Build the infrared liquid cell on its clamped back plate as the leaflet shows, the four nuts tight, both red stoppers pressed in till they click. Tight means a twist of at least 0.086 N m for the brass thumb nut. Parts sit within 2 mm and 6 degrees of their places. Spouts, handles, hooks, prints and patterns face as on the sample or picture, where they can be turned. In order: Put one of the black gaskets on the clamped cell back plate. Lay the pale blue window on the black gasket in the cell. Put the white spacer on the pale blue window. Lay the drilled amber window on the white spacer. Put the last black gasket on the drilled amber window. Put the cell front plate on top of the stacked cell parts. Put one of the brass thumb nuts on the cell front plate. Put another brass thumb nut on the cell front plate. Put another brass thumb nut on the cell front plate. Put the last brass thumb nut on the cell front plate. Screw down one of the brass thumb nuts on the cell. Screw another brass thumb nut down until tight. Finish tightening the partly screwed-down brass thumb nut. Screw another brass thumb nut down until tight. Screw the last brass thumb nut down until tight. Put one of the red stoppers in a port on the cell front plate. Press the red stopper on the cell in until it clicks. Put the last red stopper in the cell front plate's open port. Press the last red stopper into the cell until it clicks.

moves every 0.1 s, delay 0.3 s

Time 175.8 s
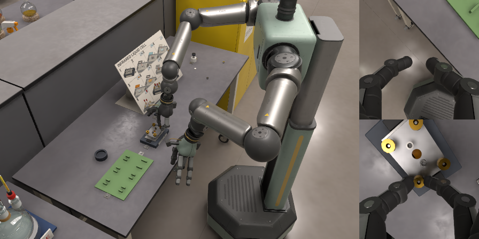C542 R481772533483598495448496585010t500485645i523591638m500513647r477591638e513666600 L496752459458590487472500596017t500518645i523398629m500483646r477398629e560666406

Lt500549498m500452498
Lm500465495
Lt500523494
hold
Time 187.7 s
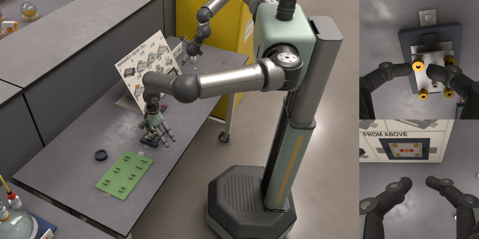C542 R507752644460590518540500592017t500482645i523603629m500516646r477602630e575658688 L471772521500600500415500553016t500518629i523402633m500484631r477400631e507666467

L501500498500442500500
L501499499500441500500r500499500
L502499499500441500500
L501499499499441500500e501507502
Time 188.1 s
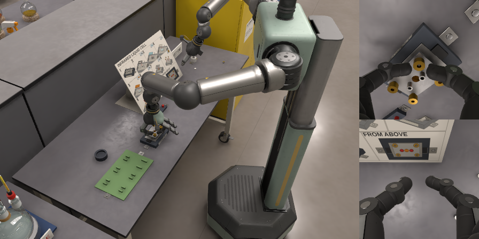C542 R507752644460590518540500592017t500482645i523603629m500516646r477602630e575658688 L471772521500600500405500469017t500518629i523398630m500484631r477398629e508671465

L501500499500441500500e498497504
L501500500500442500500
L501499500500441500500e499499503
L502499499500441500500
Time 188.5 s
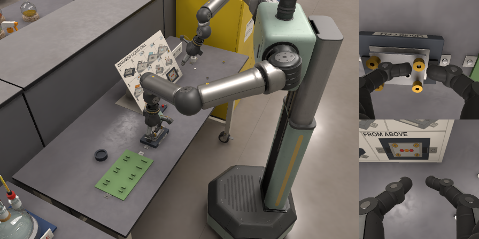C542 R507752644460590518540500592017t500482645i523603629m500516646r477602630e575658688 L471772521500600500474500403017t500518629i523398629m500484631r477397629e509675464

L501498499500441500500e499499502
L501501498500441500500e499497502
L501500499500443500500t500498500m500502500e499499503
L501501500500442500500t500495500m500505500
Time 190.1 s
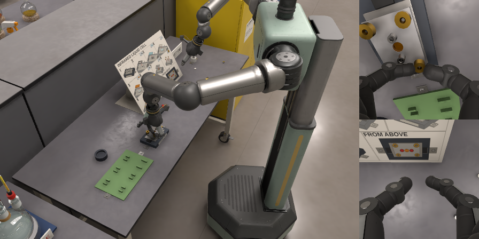C542 R507752644460590518540500592017t500482645i523603629m500516646r477602630e575658688 L471772521500600500560500420009t500515628i523404634m500488630r477405635e508671466

L501500499500559501500i500502501r500503502
L501500499500558500500i500505503
L501500499500558500500e497484511
L500500499501559500500
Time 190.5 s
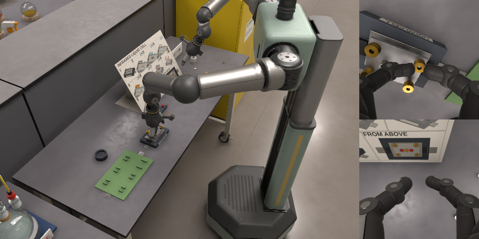C542 R507752644460590518540500592017t500482645i523603629m500516646r477602630e575658688 L471773521500600500476500403009t500514628i523408638m500488630r477412639e507665468

L500500499501558500500
L500499499500557500500
L500499499500556501500
L500500499500556501500e499493508
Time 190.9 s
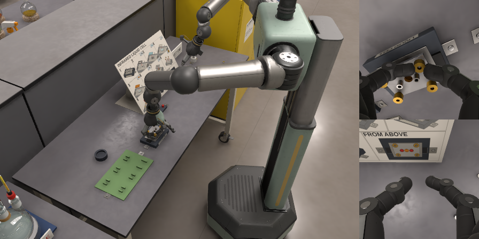C542 R507752644460590518540500592017t500482645i523603629m500516646r477602630e575658688 L471773521500600500410500457009t500514628i523412640m500487630r477413641e506658471

L501500499500556500500e499500502
L501500499500556500500e500502502
L500500499500555500500e500502501
L501500499500555500500e500501500
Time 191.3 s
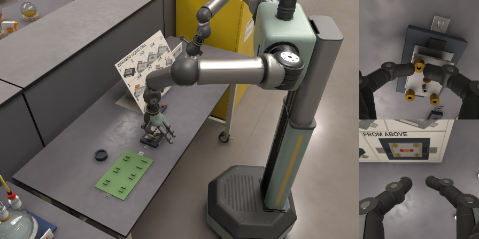C542 R507752644460590518540500592017t500482645i523603629m500516646r477602630e575658688 L471773521500600500408500539009t500514628i523413640m500487631r477413641e506653474

L500500499501555500500e500501500
L501500500500556500500e499501501
L501500500500556501500e499499504
L500500500500557500500
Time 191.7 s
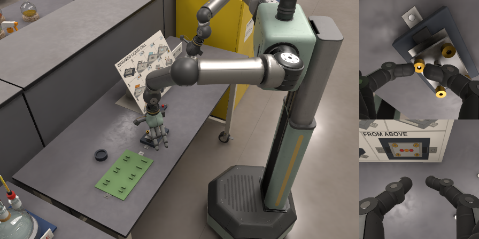C542 R508752644460590518540500592017t500482645i523603629m500516646r477602630e575659688 L471773521500600500477500597009t500514629i523413640m500487630r477413641e506653474

L501500500500558500500
L501500500500546500500
L501500500501521500500
Lm500504499
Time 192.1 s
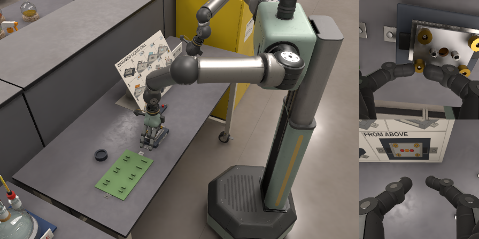C542 R507752644460590518540500592017t500482645i523603629m500516646r477602630e575658688 L471773521500600500548500588009t500514629i523413640m500487630r477413641e506652476

hold
L501500500500500500500
hold
hold
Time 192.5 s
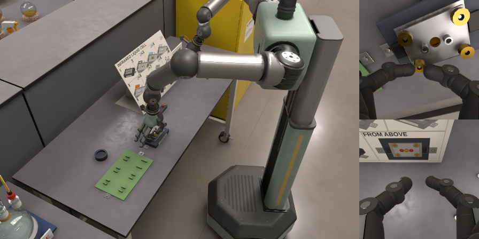C542 R507752644460590518540500592017t500482645i523603629m500516646r477602630e575658688 L471773521500600500580500560009t500514629i523413640m500488630r477413641e506649479

L501499500500497500500t500499499m500502499e500505496
L501499500500492500500t500501500m500501500e500510491
L501498500500472500500m500499500
L501498500500452500500e500524483
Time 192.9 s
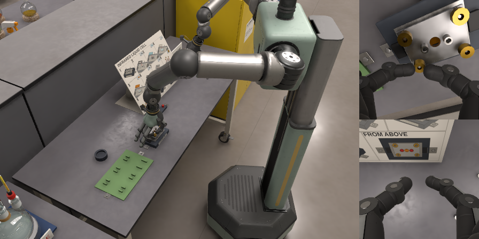C542 R507752644460590518540500592017t500482645i523603629m500516646r477602630e575658688 L471773521500600500580500560009t500514629i523413640m500488630r477413641e506649479

L502498499500443500500t500502500m500498500
L502499497500441500500t500502500
L501499498500441500500t500503500m500498499
R501499499 L501500499500441499500i500493495m500498500r500492495
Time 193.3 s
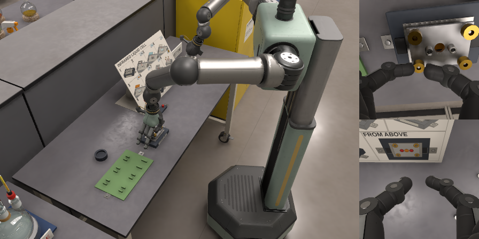C542 R507752644460590518540500592017t500482645i523603629m500516646r477602630e575658688 L471772522500600500551500586011t500515629i523413640m500486631r477413641e506655473

L501500500500442500500i500489492r500488492
L501500499500442500500i500488492r500489492e501513497
L501499499500441500500i500492494r500492494
L501499499500441500500i500494496r500496496
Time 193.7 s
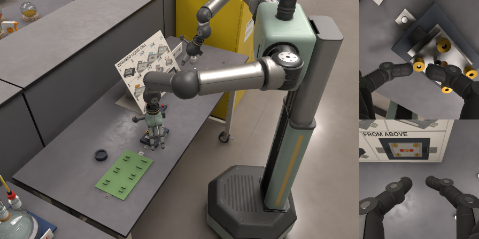C542 R507752644460590518540500592017t500482645i523603629m500516646r477602630e575658688 L471772521500600500466500594015t500517629i523412640m500485630r477412640e507663468

L501500499499442500500
L501500499500442500500i500496496r500496496e501512500
L501499499500442500500r500496496
L501499499500441500500r500496497
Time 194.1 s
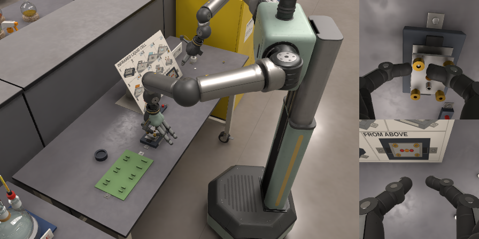C542 R507752644460590518540500592017t500482645i523603629m500516646r477602630e575658688 L471772521500600500406500533016t500518628i523401632m500484630r477402633e508669466

L502499499500440499500i500498498e502511500
L502500499500442500500e500503502
L501499499500441500500r500496496
L501499499500442500500e499502503
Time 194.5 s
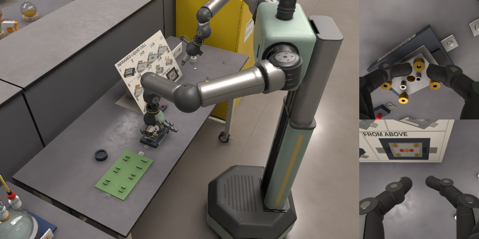C542 R507752644460590518540500592017t500482645i523603629m500516646r477602630e575658688 L471772521500600500420500440016t500518629i523401632m500484630r477402634e509675464

L501500499500441500500r500496497e498497504
L500499499500442500500i500497498e499497502
L501499499500441500500e498500504
L501499499500441500500i500496496e499502503
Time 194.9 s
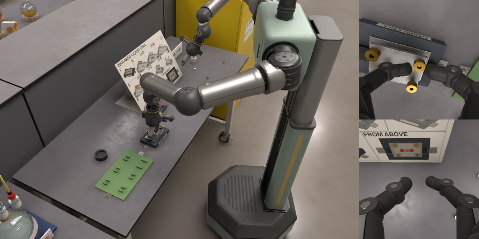C542 R507752644460590518540500592017t500482645i523603629m500516646r477602630e575658688 L471772521500600500485500401016t500518629i523401633m500484630r477401632e510676464

L501499500500442500500e500501502
L501500499500443500500t500498500i500498498m500502500e500502502
L501501499500442500500t500495500m500505500
L501501499500445500500e502509500
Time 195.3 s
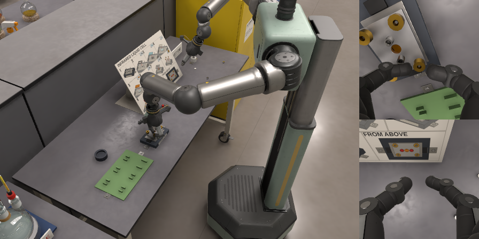C542 R507752644460590518540500592017t500482645i523603629m500516646r477602630e575658688 L471772521500600500567500426016t500518629i523399631m500484630r477397629e509675465

L501501498500467500500t500496500m500505500
L501500499500495500500t500497500m500499500
L501500499500525500500t500500499i500501501m500503498r500502502
L501500499500547500500t500499499i500505505m500504498r500506505
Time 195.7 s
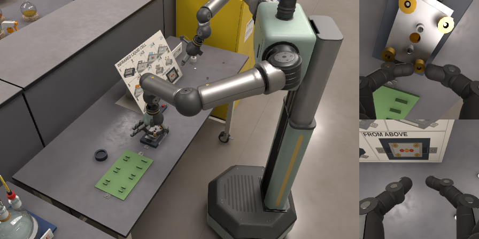C542 R507752644460590518540500592017t500482645i523603629m500516646r477602630e575658688 L471772521500600500600500501010t500515629i523397629m500487631r477397629e510678464

L501500499500558500500i500506505m500505498
L501500499501559500500i500506505r500506505e496486505
L501500499501558500500t500498499i500506505r500506505
L501500498500559500500i500506505r500506505
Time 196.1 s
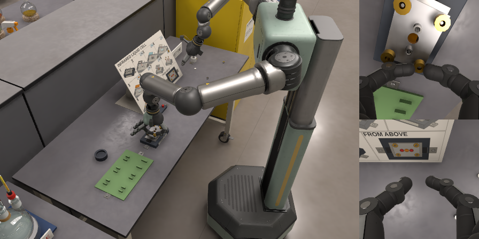C542 R507752644460590518540500592017t500482645i523603629m500516646r477602630e575658688 L471772521500600500597500474009t500515629i523398630m500488630r477399630e509676465

L501500498500558500500r500506504
L501500498500557500500i500501501r500502501e497486507
L500500498501558500500
L500500499501560500500r500502501
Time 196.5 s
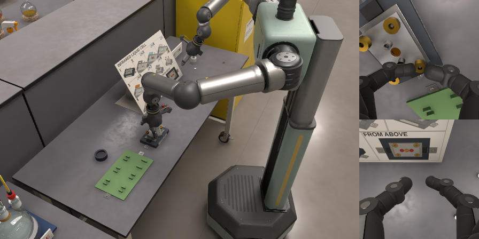C542 R507752644460590518540500592017t500482645i523603629m500516646r477602630e575658688 L471772521500600500540500408009t500515629i523405636m500488630r477406636e508670466

L500500499501559501500r500504502e498484508
L500500499500558501500
L500500499500558501500r500503502
L500500499500559500500
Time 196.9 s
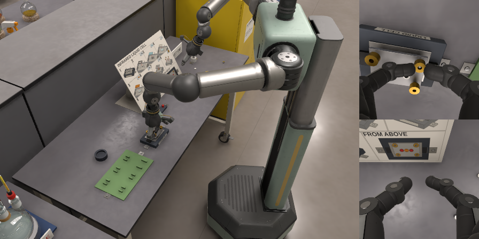C542 R508752644460590518540500592017t500482645i523603629m500516646r477602630e575658688 L471773521500600500446500416009t500515629i523407637m500488630r477409638e507662469

L500500499500559500500e498484513
L500500500500559500500
L500500500500558500500e499494506
L500500500501557500500e500503500
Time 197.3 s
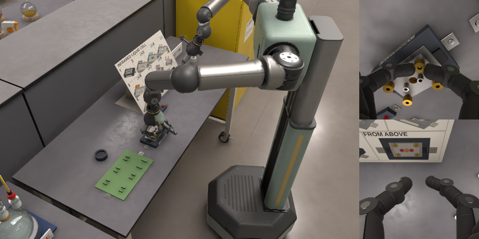C542 R507752644460590518540500592017t500482645i523603629m500516646r477602630e575658688 L471773521500600500403500477009t500515629i523406637m500488630r477412640e506657472

L500500499501556500500e500504499
L500500499500555501500e500499502
L500500500500556501500e500500502
L500500500500556500500e499501501
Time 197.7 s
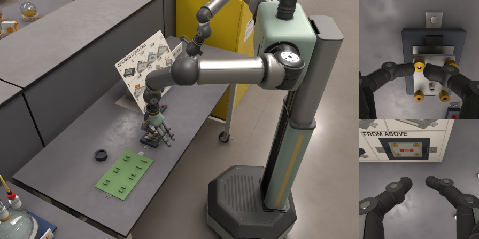C542 R508752644460590518540500592017t500482645i523603629m500516646r477602630e575658688 L471773521500600500420500560009t500514628i523406637m500487631r477413641e506654474

L500500500500556500500e499504501
L501500500501556500500e500501501
L502500500501556500500
L502500500500557500500
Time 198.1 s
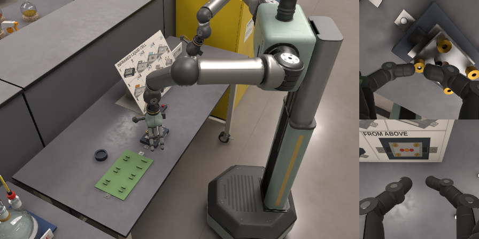C542 R507751644460590518540500592017t500482645i523603629m500516646r477602630e575657688 L471773521500600500500500600009t500514629i523406637m500488631r477413641e506653475

L502500500500543500500m500504499
L502500500500520500500
L502500499500505500500
hold
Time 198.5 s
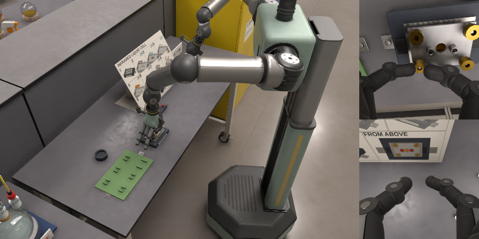C542 R507752644460590518540500592017t500482645i523603629m500516646r477602630e575659688 L471773521500600500568500574009t500515629i523406637m500488630r477413641e506651477

hold
L502500499500499500500t500499500m500502500
L502500499500497500500t500501500m500500501e499506497
L502499499500497500500m500499500e499509495
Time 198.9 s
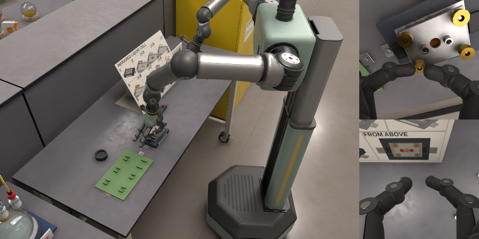C542 R507752644460590518540500592017t500482645i523603629m500516646r477602630e575659688 L471773521500600500580500560009t500515629i523406637m500488630r477413641e506649478

L501498499500497500500e500506494
L501495499500495500500t500502500m500499499e500505497
L501491500500491500500t500503500i500498499m500497500r500497498e500500497
L501490500500480500500i500495496r500491494
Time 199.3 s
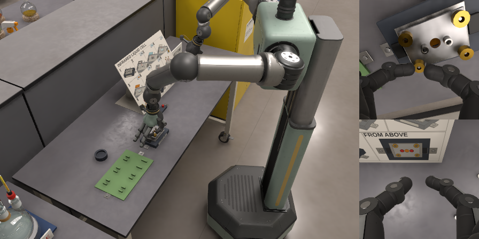C542 R507752644460590518540500592017t500482645i523603629m500516646r477602630e575658688 L471773521500600500578500562010t500515629i523406637m500487631r477413641e506651477

L501493500500466500500i500495496m500497500r500488492
L500494501500453500500i500493494m500498500r500489492
L500494503500446500500i500496496r500493494
L500495505500444500500i500496496r500496496
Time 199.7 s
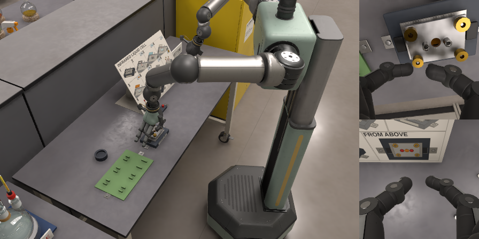C542 R507752644460590518540500592017t500482645i523603629m500516646r477602630e575658688 L471769522500600500562500579015t500518629i523405635m500485630r477408638e506651475

L500496505500443500500r500496496
L500497505500442500500i500498498r500498498
L500498505500442500500e499512502
L500498506500442500500e499508505
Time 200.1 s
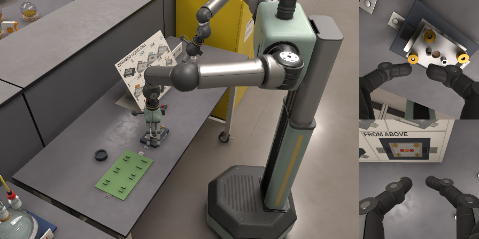C542 R507752644460590518540500592017t500482645i523603629m500516646r477602630e575658688 L471767523500600500486500599017t500518629i523403634m500484630r477402633e506656471

L500498506500442500500r500495495e499509505
L500498506500442500500
L501499505500442500500
L500499505500441500500
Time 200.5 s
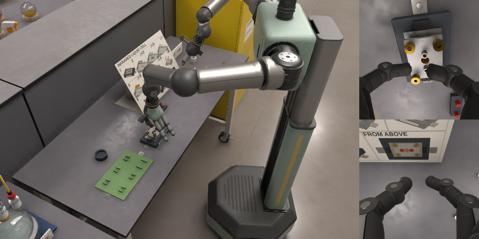C542 R507752644460590518540500592017t500482645i523603629m500516646r477602630e575658688 L470766526500600500415500553017t500518629i523404635m500483630r477403634e506661471

L500499505500442499500
L501500506500443499500e500509507
L501500506499443500500e498498511
L500499506499443500500e499492510
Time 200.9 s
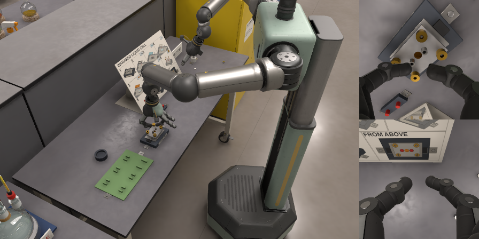C542 R507752644460590518540500592017t500482645i523603629m500516646r477602630e575658688 L470766529500600500405500469017t500518629i523405635m500483630r477402633e507667471

L500499505500443500500e497495511
L500499505500443500500e499500508
L500499506500443500500e499500509
L500500506500442500500e499504509
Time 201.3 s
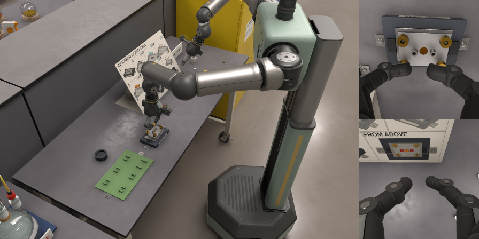C542 R507752644460590518540500592017t500482645i523603629m500516646r477602630e575658688 L469766532500600500462500407017t500518629i523405635m500483630r477402633e506668474

L500500506500442500500e499502509
L500501506500442500500e499502510
L500501506500442500500e499502510
L501503505500446500500e500507508
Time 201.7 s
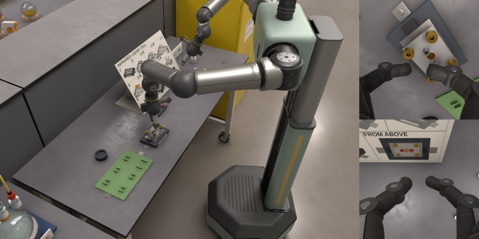C542 R507752644460590518540500592017t500482645i523603629m500516646r477602630e575658688 L469767535500600500545500411017t500518629i523405635m500483630r477402633e506668477

L500503504500450500500
L501504502500462500500
L501504501500475500500
L501503500500487501500
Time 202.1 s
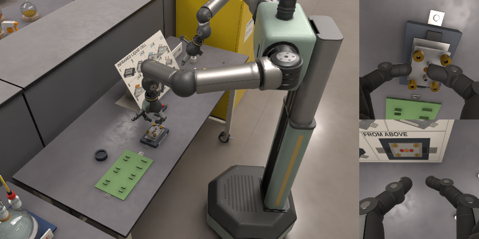C542 R507752644460590518540500592017t500482645i523603629m500516646r477602630e575658688 L468768538500600500597500474017t500518629i523405635m500483630r477402633e506669480

L501501499500495501500
L501499499500499500500
hold
hold
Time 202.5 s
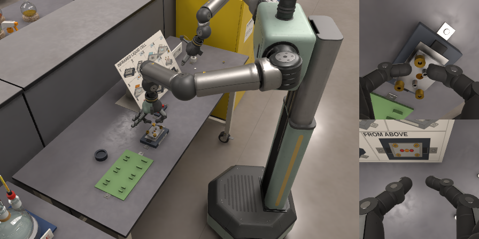C542 R507752644460590518540500592017t500482645i523603629m500516646r477602630e575658688 L468769538500600500600500507017t500518629i523405635m500483630r477402633e506674481

L501501499
L502504499
L502505499
L502505499i500493494
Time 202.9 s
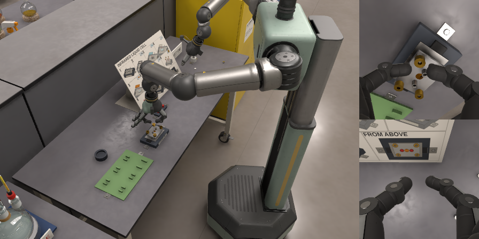C542 R507752644460590518540500592017t500482645i523603629m500516646r477602630e575658688 L468770539500600500600500507017t500518629i523405635m500483630r477402633e506674481

L502504499t500496500m500503500
L501502499500501500500t500495500m500505500
L501500499500502500500
L501499499500503500500t500496500m500505500
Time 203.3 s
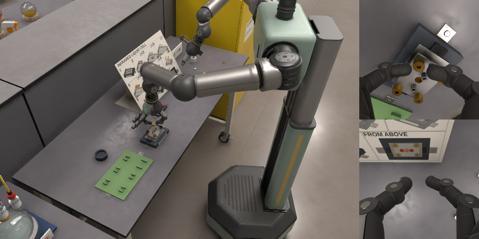C542 R507752644460590518540500592017t500482645i523603629m500516646r477602630e575658688 L469772539500600500600500507017t500518629i523403634m500483630r477402633e506675481

L501499499501517500500t500497500m500499500
L501500499501538501500t500501500m500502499r500496496e497490504
L501500499500552501500t500500498i500501501m500504497r500498499
L501499499500556500500t500500499i500503503r500501501
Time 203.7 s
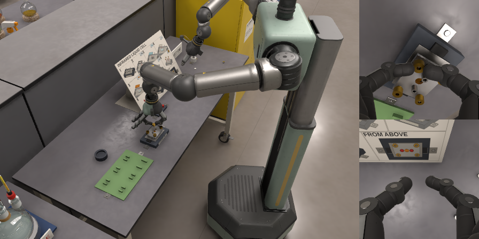C542 R507752644460590518540500592017t500482645i523603629m500516646r477602630e575658688 L469772539500600500600500502009t500514629i523400631m500487631r477402633e506675482

L501500499500555500500t500499499i500504504m500505498r500502502
L501500499501555500500t500498499i500504503m500504499r500503503e499484507
L501499499501555500500i500504503r500503502
L501500499500555501500
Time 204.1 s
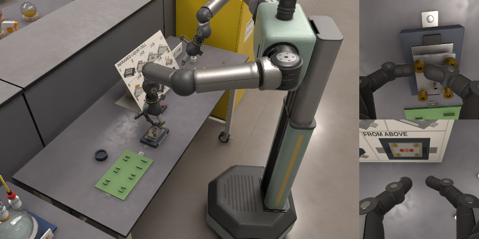C542 R507752644460590518540500592017t500482645i523603629m500516646r477602630e575658688 L469772539500600500566500425010t500515628i523402633m500488630r477402634e505669483

L501500499500555501500r500501501
L501500499500556500500
L500500499500556500500
L500500499500556500500e500498506
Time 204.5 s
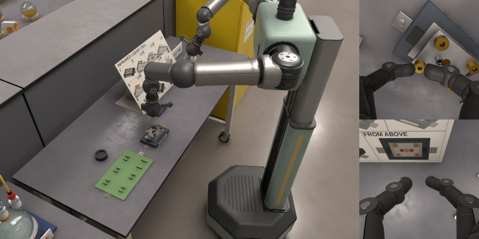C542 R507752644460590518540500592017t500482645i523603629m500516646r477602630e575658688 L469772539500600500490500401009t500515628i523409638m500488630r477409638e505662486

L500500499500555501500e499501502
L501500500501555500500e499501502
L501500500501555500500e500503501
L501500500500556500500e499503502
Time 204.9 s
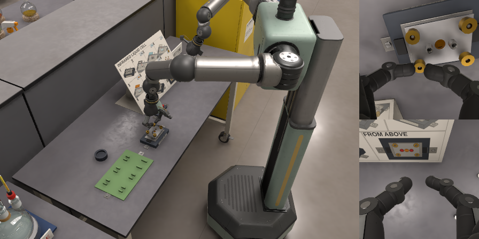C542 R508752644460590518540500592017t500482645i523603629m500516646r477602630e575658688 L469772538500600500426500433009t500515628i523409638m500488630r477407637e505659488

Re499501500 L501500500500556501500e501501503
L501500500500556501500e500501503
L501500500501556500500e499503501
L501501499500555500500e499504502
